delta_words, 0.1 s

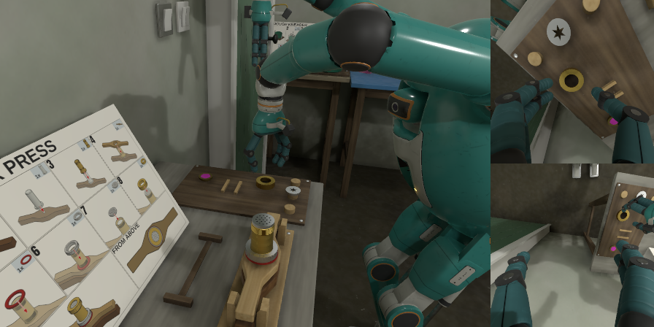R 45 178 1037, 0 100 0, -5 0 -100, 126, tips 0 -75 146, 12 74 147, -12 74 147. L 65 406 804, 0 100 1, -84 0 -55, 58, tips 0 38 146, 12 -37 146, -12 -37 147. Camera 473, 1 45 89, 100 -2 0

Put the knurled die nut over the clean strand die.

R right 0 L down 6 ccw 2 tipleft 1 open 1t500500500i500500500m500500500
